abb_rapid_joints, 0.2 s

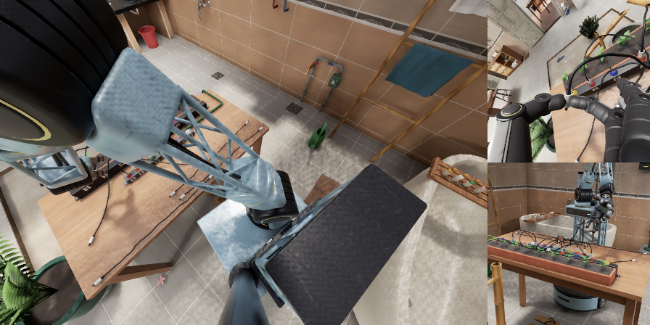R joints -59 26 -12 117 -129 22 -73, 640 519 269, 75 33 -57, -11 -79 -60, 4, tips 0 -17 158, 30 94 176, 0 11 160, -30 101 175. Torso joints 495. Base. Camera -8 163 829, 39 -30 -87, -61 -79 0
MoveAbsJ [-59.2,25.9,-12.2,117.4,-129.1,21.8,-73.0], vmax, fine, tool0;
g_MoveTo 4.4;
Set_thumb [0.0,-16.9,157.6];
Set_index [30.3,94.2,176.2];
Set_middle [0.0,10.7,160.1];
Set_ring [-30.3,101.0,174.5];
Set_torso [495.4];
Set_base [0.0,0.0,0.0];

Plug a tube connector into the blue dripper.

MoveAbsJ [-64.2,31.8,-19.6,115.1,-122.4,31.1,-84.5], vmax, fine, tool0;
g_MoveTo 0.0;
Set_thumb [0.0,7.2,140.3];
Set_index [30.3,94.8,176.1];
Set_middle [0.0,-25.8,130.6];
Set_ring [-30.3,107.5,170.0];
